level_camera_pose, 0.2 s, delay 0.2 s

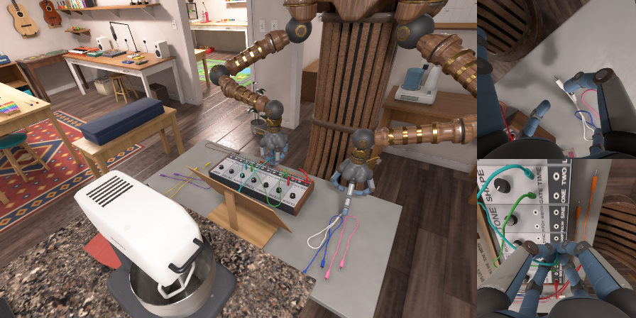R 112 755 984, 0 100 0, 99 0 16, 5, tips 0 -11 178, 12 0 178, 0 14 178, -12 0 178. L 429 820 803, -1 100 0, 89 1 -47, 43, tips 0 31 163, 146 0 158, 0 -31 163, -146 0 158. Base. Camera 879, -5 59 80, 100 9 0
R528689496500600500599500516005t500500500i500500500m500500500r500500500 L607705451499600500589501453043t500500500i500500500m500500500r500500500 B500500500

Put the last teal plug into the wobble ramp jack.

R528690496500600500599500516000t500526481i463502470m499463471r540501468
